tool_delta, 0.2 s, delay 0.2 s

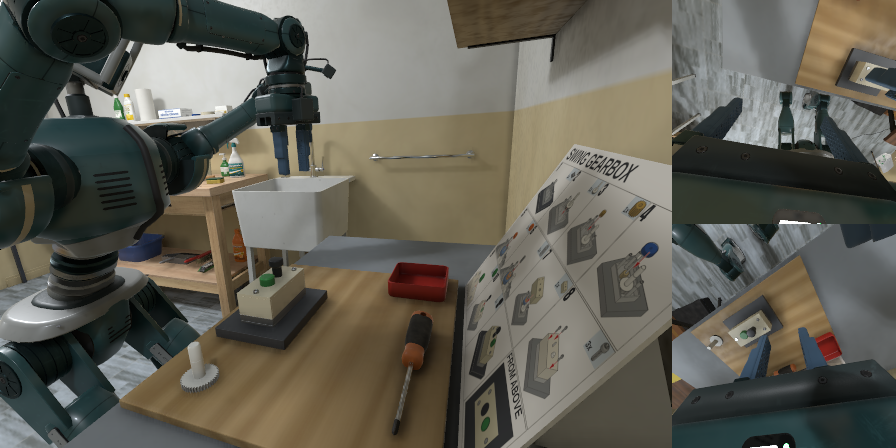R -80 59 628, 0 100 0, 63 0 78, 40. L -90 13 787, 0 100 0, -35 0 -94, 110. Base. Camera 1159, -2 26 96, 100 6 0

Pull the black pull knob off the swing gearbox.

R491475524500500535500 L500500500 B500500500
